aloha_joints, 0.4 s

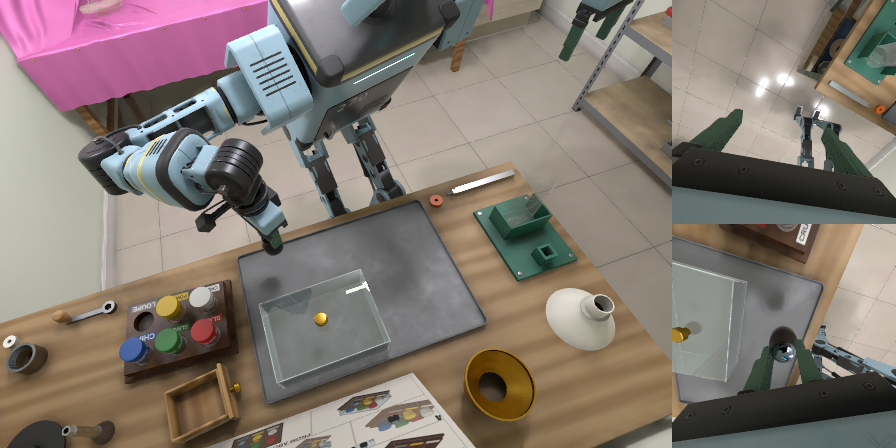R joints -14 88 63 132 102 -104 -62, 332 -409 153, 1 2 -100, -97 -23 -1, 31. L joints 19 122 32 113 126 -93 36, 395 366 281, 0 0 -100, 0 -100 0, 110. Torso joints 365. Base. Camera 733 -456 769, -47 24 -85, 55 83 -8
[0.330, 2.125, 0.557, 1.970, 2.195, -1.624, 0.628, 1.00, -0.246, 1.529, 1.102, 2.299, 1.784, -1.819, -1.077, 0.28, 0.365, 0.000, 0.000, 0.000]

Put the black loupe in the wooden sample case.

[0.330, 2.126, 0.558, 1.970, 2.195, -1.624, 0.629, 1.00, -0.298, 1.348, 1.255, 2.106, 1.661, -1.999, -1.434, 0.18, 0.364, 0.000, 0.000, 0.000]
